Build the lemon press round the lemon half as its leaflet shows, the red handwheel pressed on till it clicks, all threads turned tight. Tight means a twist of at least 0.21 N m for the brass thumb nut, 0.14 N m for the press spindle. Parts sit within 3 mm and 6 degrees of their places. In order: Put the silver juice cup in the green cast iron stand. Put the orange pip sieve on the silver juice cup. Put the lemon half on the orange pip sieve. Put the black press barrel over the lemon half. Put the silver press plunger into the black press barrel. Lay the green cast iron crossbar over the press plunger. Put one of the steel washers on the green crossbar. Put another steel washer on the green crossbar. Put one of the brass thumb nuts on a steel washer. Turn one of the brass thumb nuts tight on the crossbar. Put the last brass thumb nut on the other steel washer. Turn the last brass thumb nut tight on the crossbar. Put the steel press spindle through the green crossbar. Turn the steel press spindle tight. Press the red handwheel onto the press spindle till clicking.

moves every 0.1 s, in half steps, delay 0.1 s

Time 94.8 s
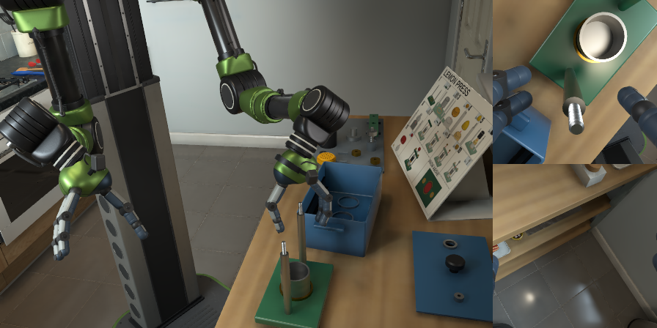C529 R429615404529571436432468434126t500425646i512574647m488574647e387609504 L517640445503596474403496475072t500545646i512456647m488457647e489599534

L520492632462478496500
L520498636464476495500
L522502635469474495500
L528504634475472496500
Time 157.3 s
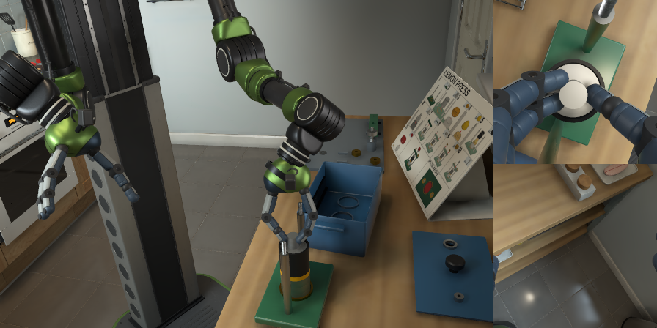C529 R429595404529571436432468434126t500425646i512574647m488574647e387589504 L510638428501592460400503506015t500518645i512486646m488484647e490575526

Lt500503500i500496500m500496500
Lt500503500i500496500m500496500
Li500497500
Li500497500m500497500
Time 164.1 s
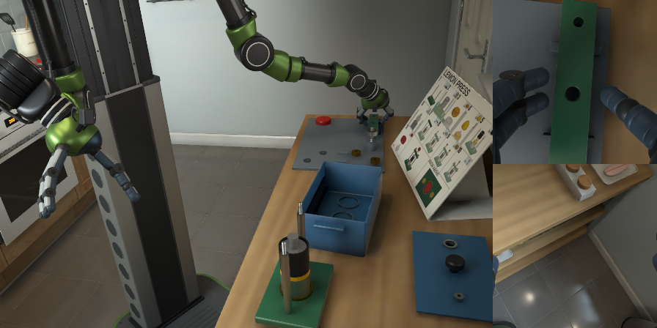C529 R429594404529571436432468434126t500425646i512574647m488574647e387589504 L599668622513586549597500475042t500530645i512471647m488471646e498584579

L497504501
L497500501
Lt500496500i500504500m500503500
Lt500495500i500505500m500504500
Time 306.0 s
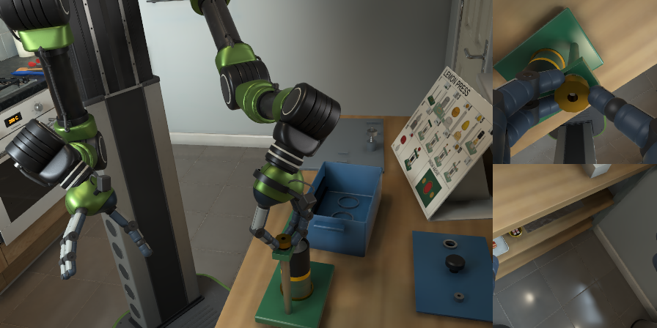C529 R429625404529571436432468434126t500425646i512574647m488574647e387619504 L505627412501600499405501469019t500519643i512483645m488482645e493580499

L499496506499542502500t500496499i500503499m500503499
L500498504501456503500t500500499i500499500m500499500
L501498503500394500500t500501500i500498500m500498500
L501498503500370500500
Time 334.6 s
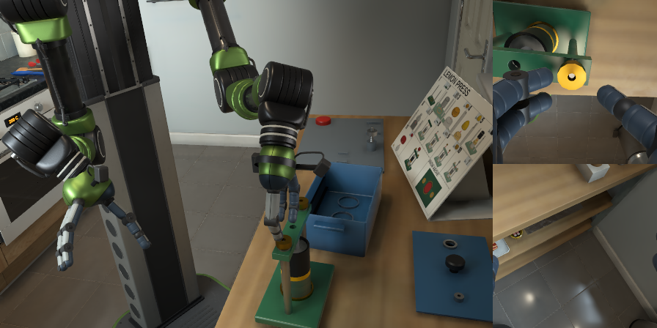C529 R429617404529571436432468434126t500425646i512574647m488574647e387613504 L506616412501600499467500406037t500527645i512474646m488474646e487586508

R501440503e501450494 L500440504e502444496
R501446503e499450497 L501446503e501446498
R501448503e501450498 L501448503e501448498
R500448504e501450498 L501450503e501448498
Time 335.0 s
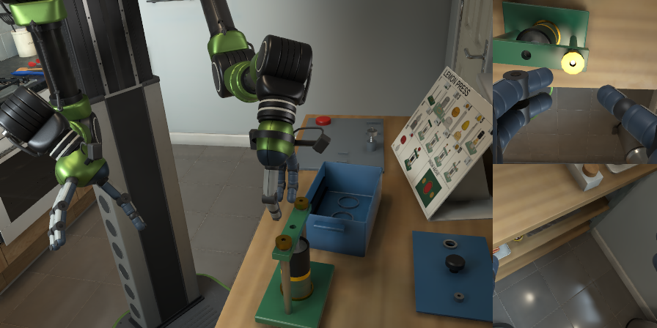C529 R429608404529571436432468434126t500425646i512574647m488574647e387606503 L506607412501600499467500406037t500527645i512474646m488474646e487579508

R500448504e501450498 L500450504e501448498
R498450504e500450500 L500450504e500448500
R499450502e501450498 L500448504e501448498
R499456502e499450502 L498454504e500450500
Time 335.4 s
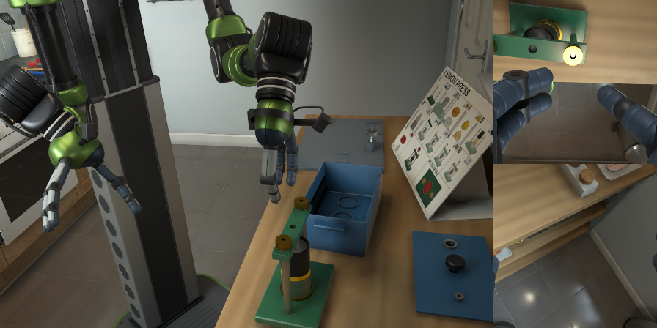C529 R429600404529571436432468434126t500425646i512574647m488574647e387597503 L506598412501600499467500406037t500527645i512474646m488474646e487570508

R501468503e500456504 L498468504e500458500
hold
hold
hold
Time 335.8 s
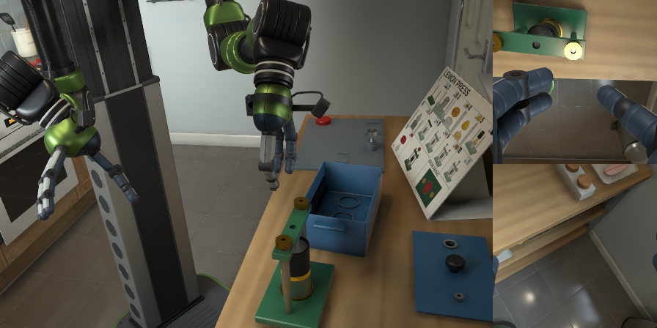C529 R429595404529571436432468434126t500425646i512574647m488574647e387589504 L505593412501600500467500406037t500527645i512474646m488474646e487562508

hold
L501496503
hold
L500496504499500497500
L501494507495500493500
L504494513492500485500
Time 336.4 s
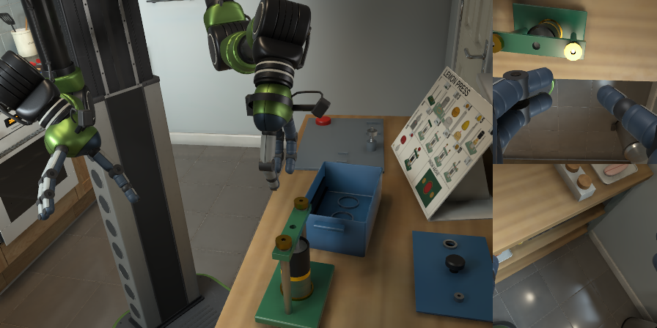C529 R429595404529571436432468434126t500425646i512574647m488574647e387589504 L506593412501600499467500406037t500527645i512474646m488474646e487563508

L510498528488498476500
L520504549485496468500t500503500i500497500m500497500
L531514575484496462500
L543524596482496461500
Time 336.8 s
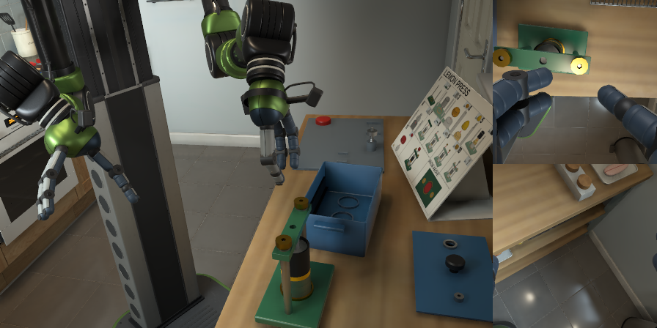C529 R429595404529571436432468434126t500425646i512574647m488574647e387589504 L509594418520598490468497405040t500529645i512472646m488472646e483572518

L553532611484496462500m500499500
L558536618486494466500
L560538619489494469500
L558538618491494470500
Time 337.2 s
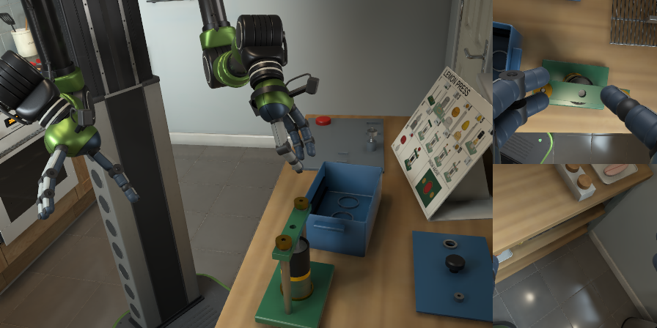C529 R429595404529571436432468434126t500425646i512574647m488574647e387589504 L518599435538591483469495405042t500530645i512471646m488471646e479581535

L559538616491494473500
L559538616494492477500
L559538616495492479500
L558538618497492480500
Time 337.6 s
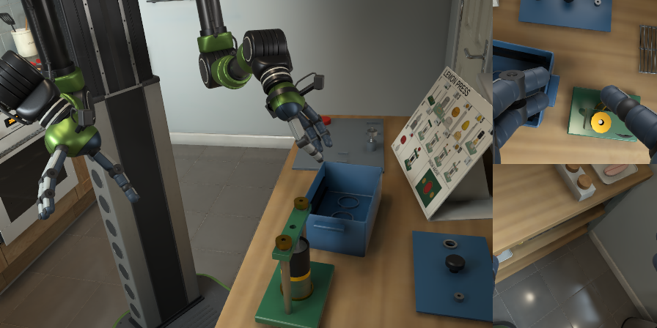C529 R429595404529571436432468434126t500425646i512574647m488574647e387589504 L529606455552583480472494404042t500530645i512471646m488471646e474588556

L558538618498492483500
L558536618500492487500
L559536616501492489500
L557536615502492492500
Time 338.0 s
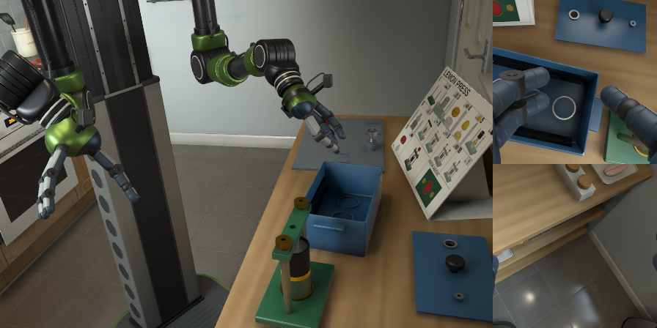C529 R429595404529571436432468434126t500425646i512574647m488574647e387589504 L540612476560578481476495403042t500530645i512471646m488471646e467590573

L557536615503492495500
L557536617502492496500
L557536617504490497500
L556536619504490500500
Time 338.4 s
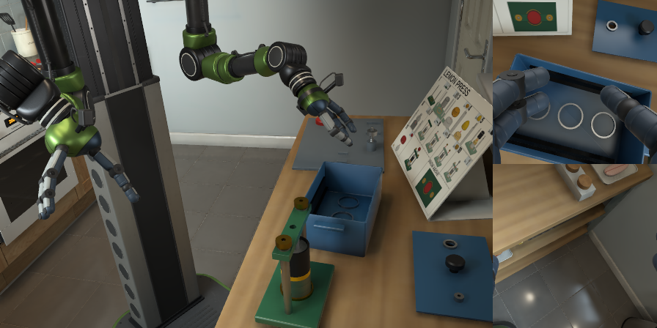C529 R429595404529571436432468434126t500425646i512574647m488574647e387589504 L552620499563576485481497402042t500530645i512471646m488471646e457588582

L553536620504490500500
L553536620504490502500
L550536621504490505500
L550534621503490506500
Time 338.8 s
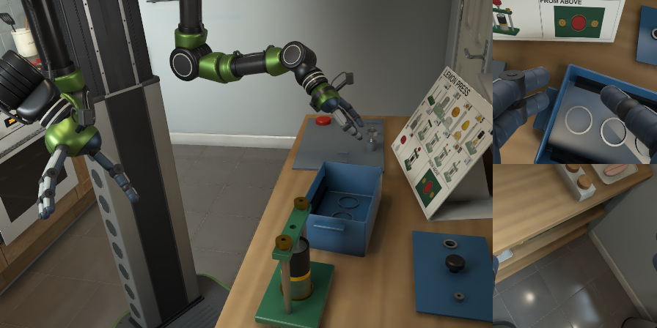C529 R429595404529571436432468434126t500425646i512574647m488574647e387589504 L561625517563577490486498401042t500530645i512471646m488471646e452588581

L549534622503490506500
L549534622503490508500
L547534623503490508500
L545534622502490510500
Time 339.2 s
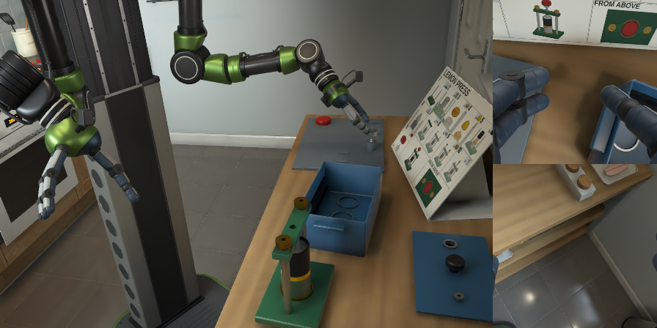C529 R429595404529571436432468434126t500425646i512574647m488574647e387589504 L570632538560580494491499400042t500530645i512471646m488471646e452588575

L544532624502490510500
L544532624503488513500
L541534625502488514500
L541536620501488516500
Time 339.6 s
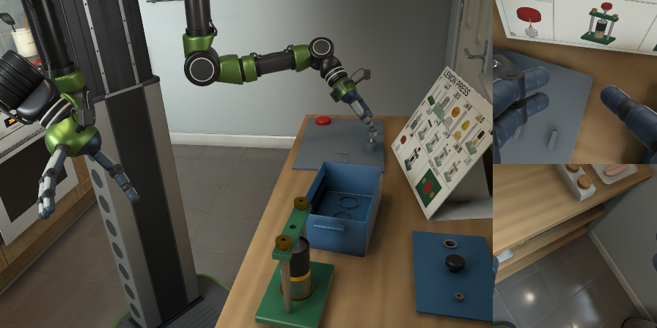C529 R429595404529571436432468434126t500425646i512574647m488574647e387589504 L578638560555583498497499400042t500530645i512471646m488471646e460589571

L539540612500488518500
L532540595502488519500
L521536565501490516500
L510528537502492514500
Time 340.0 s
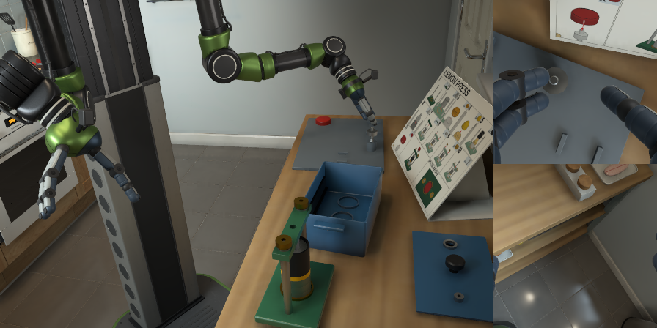C529 R430595404529571436432468434126t500425646i512574647m488574647e387589504 L585646580545589501505499400042t500530645i512471646m488471646e476589574

L503516515
hold
L497498501500498500500
L497498501
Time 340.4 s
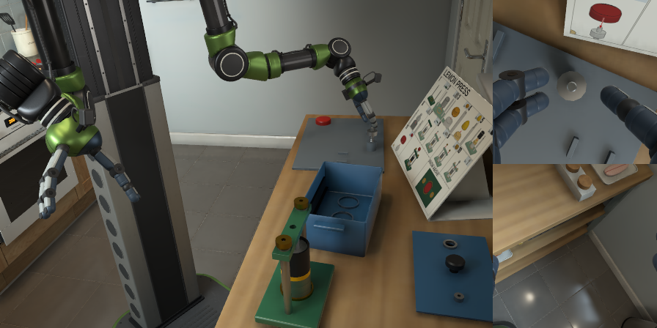C529 R429595404529571436432468434126t500425646i512574647m488574647e387589504 L586648582541591503507500400042t500530645i512471646m488471646e479589575

hold
L499500502500500504500
L502506501499500515500
L506512501498500526500
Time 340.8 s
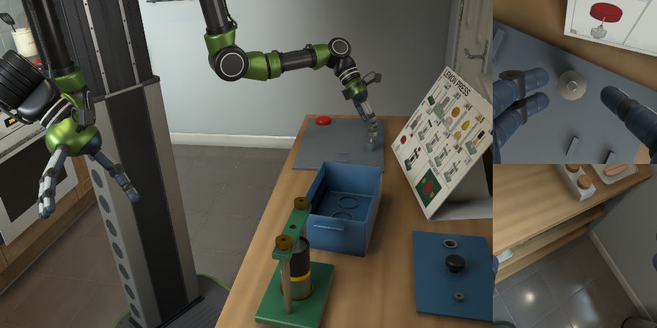C529 R429595404529571436432468434126t500425646i512574647m488574647e387589504 L586649582540592503507500400042t500530645i512471646m488471646e479589575

L508518502497500532500
L510520503497500537500t500499500i500501500m500501500
L508520502495500540500t500495499i500504499m500504499
L506520501496500538500t500499500i500501500m500501500
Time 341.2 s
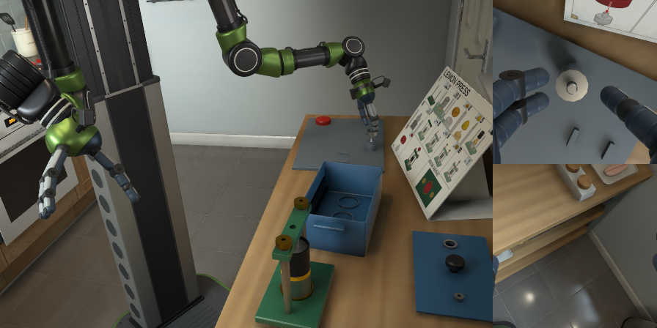C529 R429595404529571436432468434126t500425646i512574647m488574647e387589504 L587652582521598501507500400042t500530645i512471646m488471646e489587577

L502520501497500532500t500493499i500505499m500505499
L500522500499500524500t500501501i500500501m500499501
L499520502
L497518501499500506500i500498501
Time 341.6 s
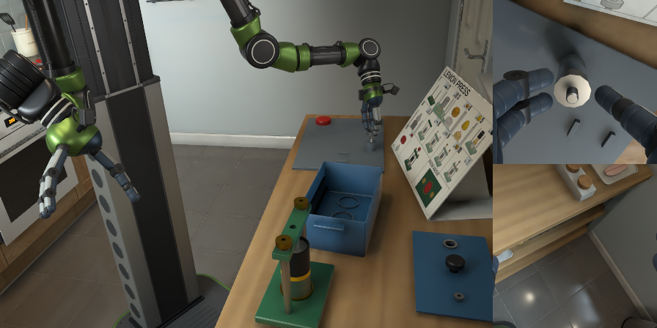C529 R430595404529571436432468434126t500425646i512574647m488574647e387589504 L587657582502600499508499400035t500526645i512474646m488474646e502583580

hold
hold
hold
Lt500495500i500505500m500506500
hold
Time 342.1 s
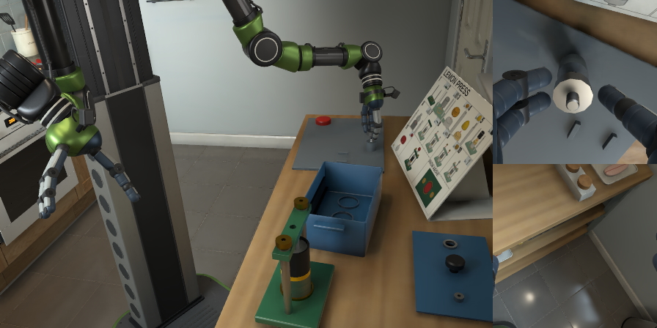C529 R429595404529571436432468434126t500425646i512574647m488574647e387589504 L587659582501600499508499400039t500528646i512473647m488472647e504582581

Lt500494500i500505500
L498498499t500494500i500506500m500506500
Lt500495500i500505500m500506500
Lt500499500i500506500m500501500
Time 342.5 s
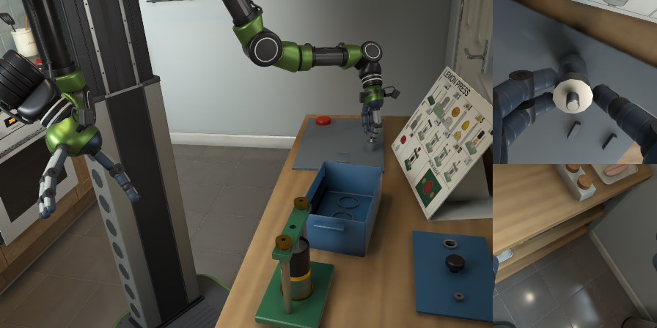C529 R429595404529571436432468434126t500425646i512574647m488574647e387589504 L587659582501600499508499400027t500522646i512478647m488478647e504582581

Lt500495498i500504498m500504498
Lt500488496i500507497m500508497
Lt500485494i500509496m500510496
Lt500489496i500507498m500508498
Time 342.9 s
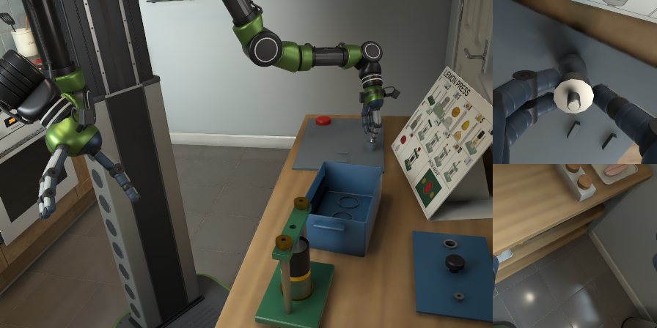C529 R429595404529571436432468434126t500425646i512574647m488574647e387589504 L587659582501600499508499400024t500521646i512480647m488480647e504582581

L497494501i500508497m500509497
L497482501i500509497
L497468501t500490496
L497452501t500489496m500510497
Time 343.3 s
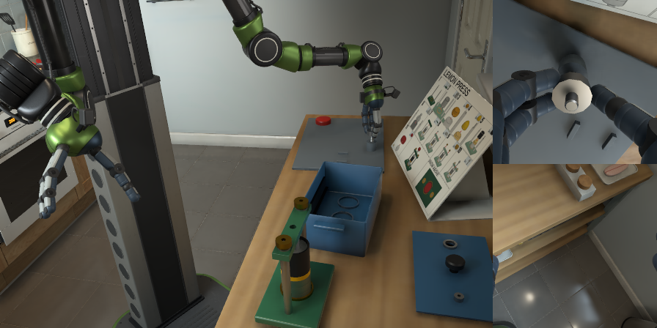C529 R430595404529571436432468434126t500425646i512574647m488574647e387589504 L587658582501600499508499400023t500520645i512480646m488480647e504582580

L497446501t500488496i500510497
L497450501t500487495i500511496m500512496
L498462499t500486495i500512496
hold
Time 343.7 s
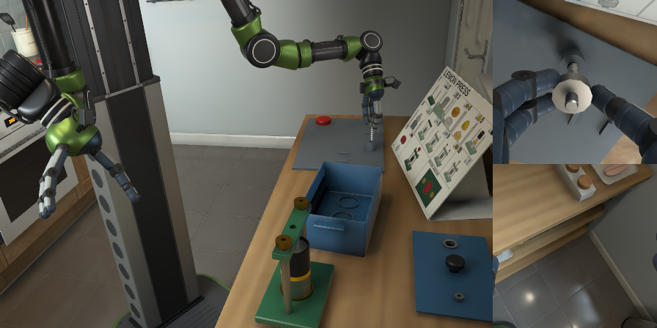C529 R429595404529571436432468434126t500425646i512574647m488574647e387589504 L587649582501600499508499400023t500520645i512480646m488480647e502583580

L498490499
hold
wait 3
L496496500
L495496497
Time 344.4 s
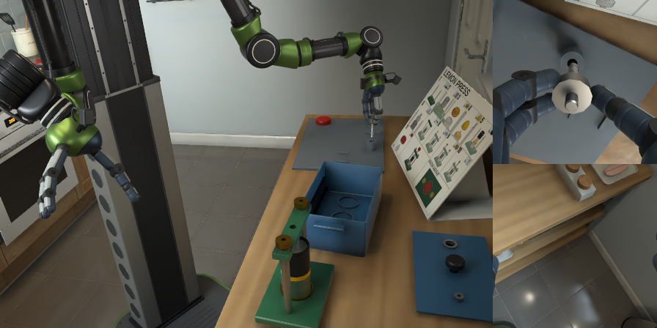C529 R429595404529571436432468434126t500425646i512574647m488574647e387589504 L588647582501600499508499400023t500520645i512480646m488480647e502583580

hold
L496498498
hold
hold
L494482495
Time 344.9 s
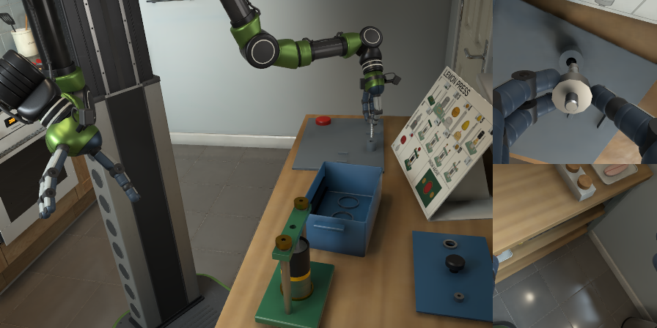C529 R429595404529571436432468434126t500425646i512574647m488574647e387589504 L587647582501600499508499400023t500520645i512480646m488480647e502583580

L489464483
L477450457
L463448432500502500500
L449454406
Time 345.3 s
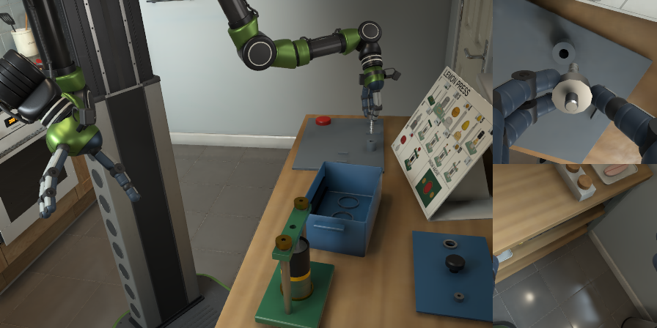C529 R430595404529571436432468434126t500425646i512574647m488574647e387589504 L585642577501600499508499400023t500520645i512480646m488480647e500584579

L443460392
L443466385
L441468384500500500500
L441470384
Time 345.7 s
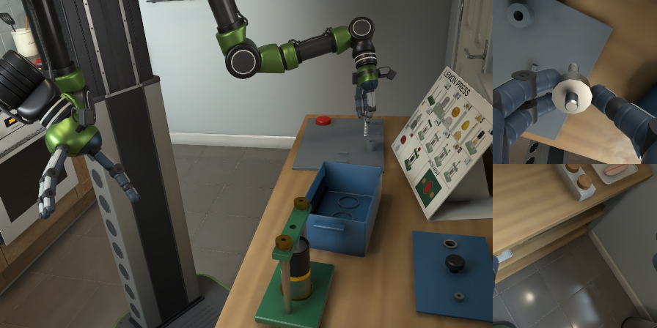C529 R429595404529571436432468434126t500425646i512574647m488574647e387589504 L576635558501600500507500400023t500520645i512480646m488480647e489587573

L441470384
L441468384
L443466385500502500500
L442466386
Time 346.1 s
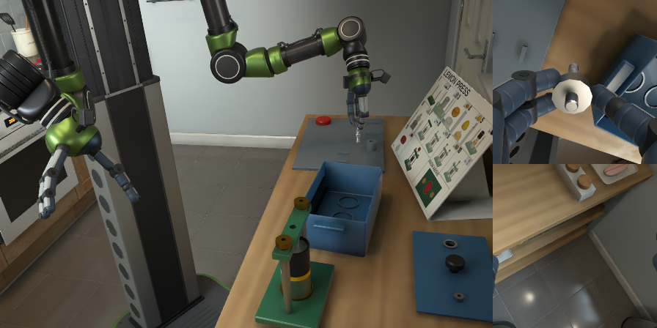C529 R429595404529571436432468434126t500425646i512574647m488574647e387589504 L566630538501600500507500400023t500520645i512480646m488480647e481589570

L443466385
L443466385
L443464385
L442464386
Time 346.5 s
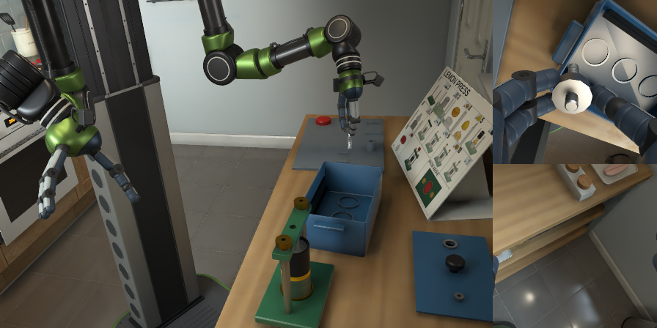C529 R429595404529571436432468434126t500425646i512574647m488574647e387589504 L555624517501600501506501400023t500520645i512480646m488480647e477589568

L442464386
L442464386499502502500
L443462385
L443462385
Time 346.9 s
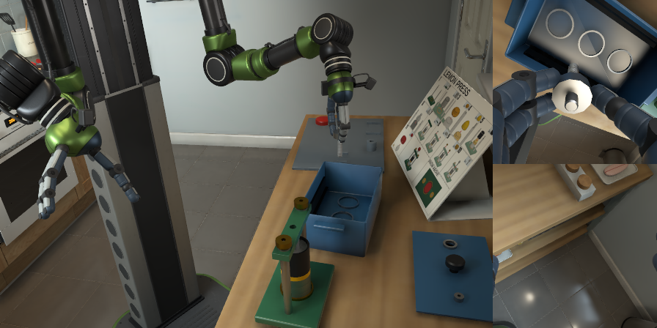C529 R429595404529571436432468434126t500425646i512574647m488574647e387589504 L545618497501600501505501400023t500520645i512480646m488480647e478589565

L443462385
L442464386
L442466386
L442468386
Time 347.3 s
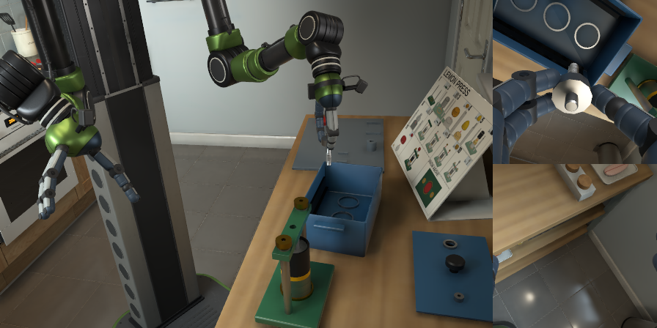C529 R429595404529571436432468434126t500425646i512574647m488574647e387589504 L535612476500600501505501400023t500520645i512480646m488480647e482587556

L441470384498502499500
L441476384
L441480384
L441486384
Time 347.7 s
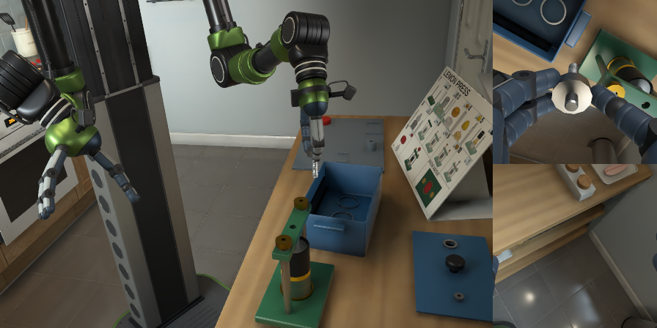C529 R429595404529571436432468434126t500425646i512574647m488574647e387589504 L525607455501600501504501400023t500520645i512480646m488480647e484584544

L441492384499502502500
L444502390
L451510403500500500500
L463520429498496499500
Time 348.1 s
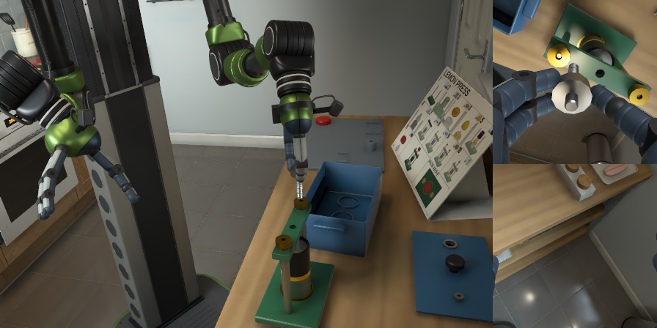C529 R429595404529571436432468434126t500425646i512574647m488574647e387589504 L515607435500600502504502400023t500520645i512480646m488480647e485578530

L476524456
L490518481
L497508496
hold
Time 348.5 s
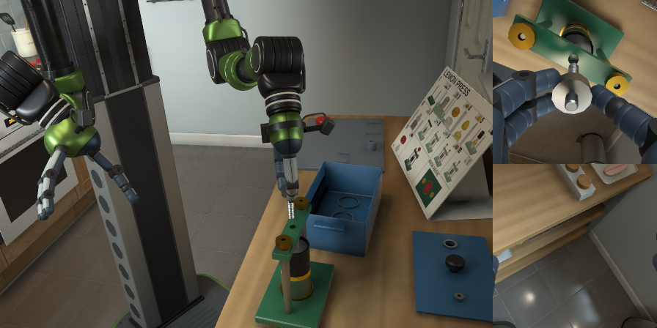C529 R429595404529571436432468434126t500425646i512574647m488574647e387589504 L510611426501600502505502400023t500520645i512480646m488480647e484575524

Lt500487496m500513496
hold
hold
hold
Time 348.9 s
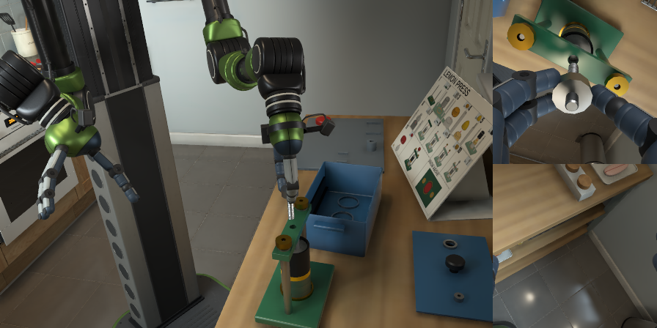C529 R429595404529571436432468434126t500425646i512574647m488574647e387589504 L510611426501600501505501400023t500520645i512480646m488480647e483575524

hold
L502498505
hold
hold
hold
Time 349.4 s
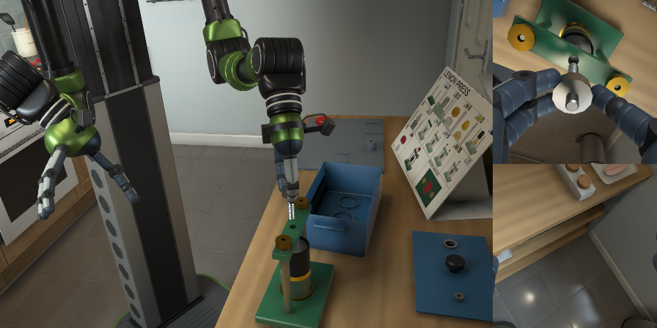C529 R429595404529571436432468434126t500425646i512574647m488574647e387589504 L511611427501600501505501400023t500520645i512480646m488480647e484575524

L503508504
L505520503
L505526503
L503522504498498499500
L501514503
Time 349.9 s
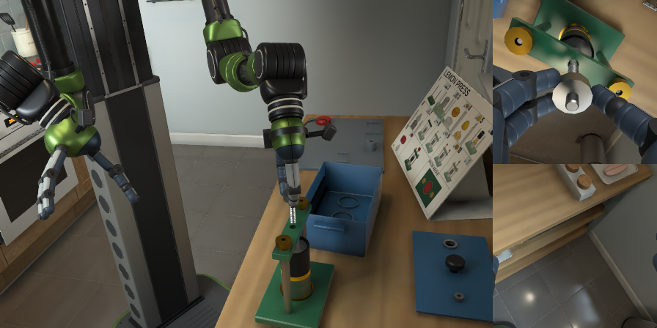C529 R429595404529571436432468434126t500425646i512574647m488574647e387589504 L511614427501600501505501400023t500520645i512480646m488480647e484575524

hold
hold
hold
hold
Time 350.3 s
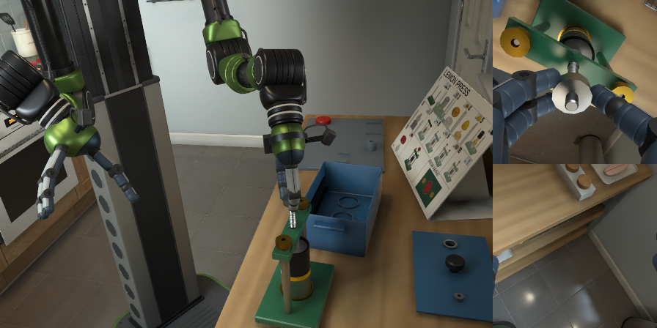C529 R429595404529571436432468434126t500425646i512574647m488574647e387589504 L511616427501600501506501400023t500520645i512480646m488480647e483576525

L501498503500546500500i500513495m500514495
L501498503500592500500t500486495i500514495
L501498503500626500500
L501498503499636502500t500485494m500514495
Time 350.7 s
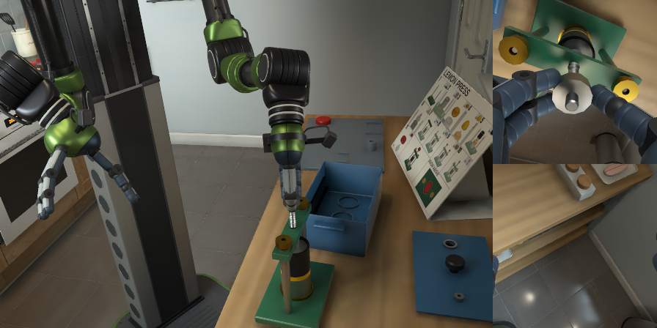C529 R429595404529571436432468434126t500425646i512574647m488574647e387589504 L511616427501600501484501401023t500520645i512480646m488480646e485575524

L501498503499638502500
L501498503499638502500
L501498503499638502500t500483494i500514495m500515495
L501498503499630502500t500487495i500511496m500512496
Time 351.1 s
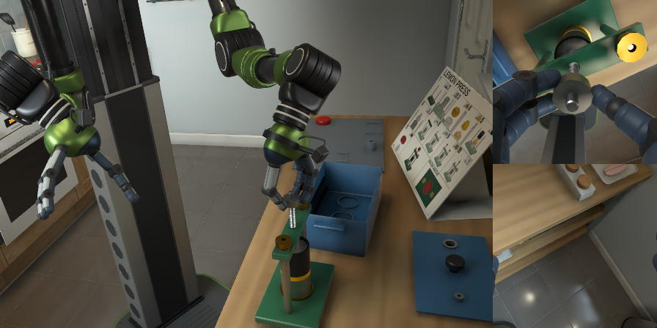C529 R429595404529571436432468434126t500425646i512574647m488574647e387589504 L511616427502600500417502445023t500520645i512481646m488480646e491568516

L501498503501592503500t500495499i500504499m500504499
L500498500501548503500t500501500i500499500m500499500
Lt500502500i500497500m500497500
L499498502t500502500i500496500m500496500
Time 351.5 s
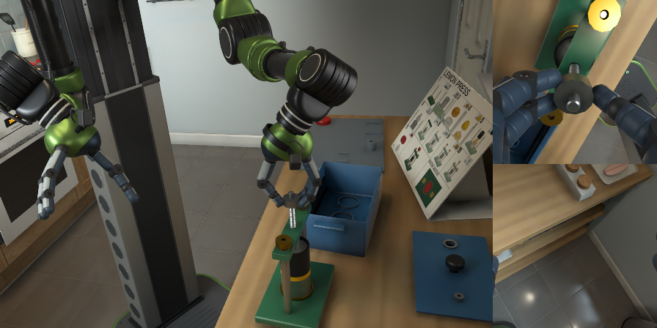C529 R429595404529571436432468434126t500425646i512574647m488574647e387589504 L511616427500600499400500501025t500522645i512480646m488480646e495559507

Li500497500
hold
hold
L498498504500454500500
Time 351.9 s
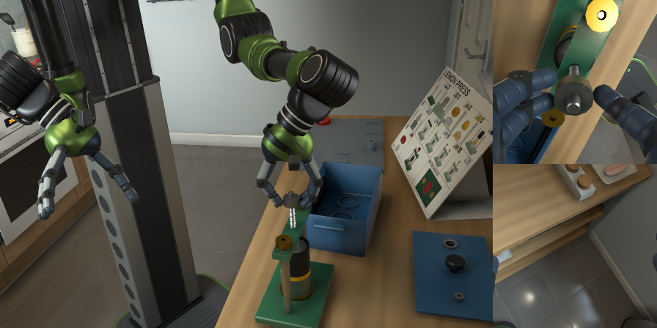C529 R429595404529571436432468434126t500425646i512574647m488574647e387589504 L511616427500600500400500503030t500524645i512477646m488476647e495558507

L500496504499408502500
L499498506499374502500
L500496504497366501500t500501500
L500498504497364501500i500499500
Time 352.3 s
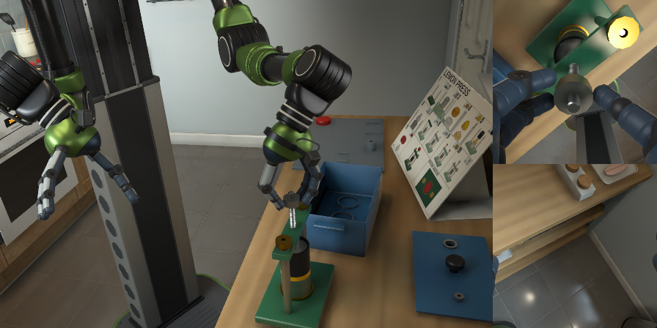C529 R429595404529571436432468434126t500425646i512574647m488574647e387589504 L511616427500600500413500451030t500524645i512477646m488476647e493565514

L499498502497364501500t500499500i500500501
L500498500498366499500t500496499i500503499m500503499
L501498498498380499500t500497500i500503500m500503500
L500498500498458499500t500495499i500504499m500504499
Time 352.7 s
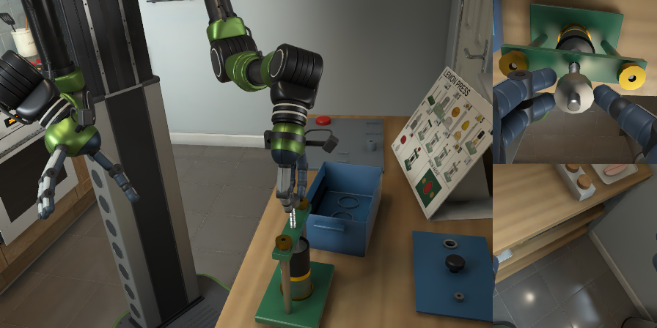C529 R429595404529571436432468434126t500425646i512574647m488574647e387589504 L511616427500600500485500401027t500522645i512478646m488478646e485575525

L498500504498544499500t500486495i500511497m500511497
L498500504498608499500t500477489i500519493m500520493
L498500504498630499500t500475488i500520492m500520492
L498498504499636502500i500520493m500520493
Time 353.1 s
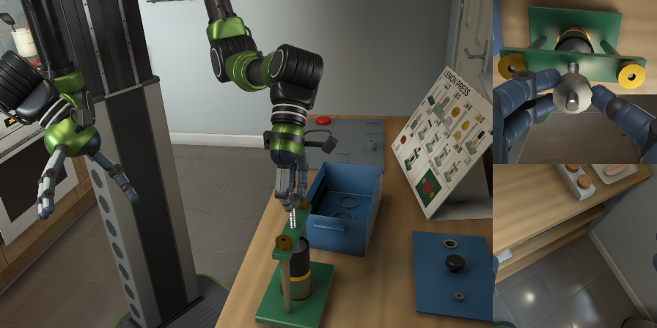C529 R429595404529571436432468434126t500425646i512574647m488574647e387589504 L511616427501600500455500411022t500520644i512480646m488480646e487574523

L497498505499636502500t500479491i500517494m500517494
L499498506499638502500t500483494i500514496m500514496
L499498506499622502500t500488496i500509497m500510497
L500498504501546503500t500496499i500503499m500503499
